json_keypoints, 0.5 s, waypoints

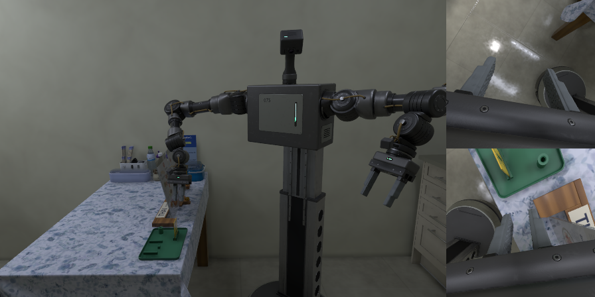R 391 -411 146, 28 14 -95, 44 -90 0, 24. L 423 469 381, 43 -27 -86, -52 -85 0, 70. Base. Camera 1266 643 705, -74 -64 -23, -65 76 -3
{"right": {"points": [357.4, -426.9, 260.3, 380.9, -390.7, 146.2, 400.3, -430.4, 146.2]}, "left": {"points": [371.8, 501.0, 484.7, 399.8, 430.4, 381.5, 447.0, 506.9, 381.1]}, "base": [0.0, 0.0, 0.000]}

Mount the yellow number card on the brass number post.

{"right": {"points": [431.6, -377.3, 234.1, 449.6, -335.4, 121.0, 477.2, -369.9, 121.2]}, "left": {"points": [371.6, 501.0, 484.8, 399.5, 430.3, 381.6, 446.8, 506.9, 381.2]}}
